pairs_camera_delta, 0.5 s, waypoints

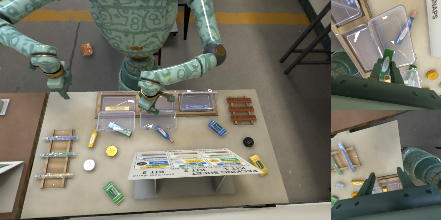R -417 -86 856, -6 45 89, -6 -89 45, 60. L -65 -8 894, -6 45 89, -50 76 -41, 24. Base. Camera 883, 6 -45 -89

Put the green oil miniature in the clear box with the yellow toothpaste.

R: position x=+0 y=+0 z=+0 | L: position x=-124 y=-55 z=+28 rotation rx=+1.9 ry=-14.8 rz=-29.6 grip=-10 | base forward=+0 left=+0 turn_left=+0.0
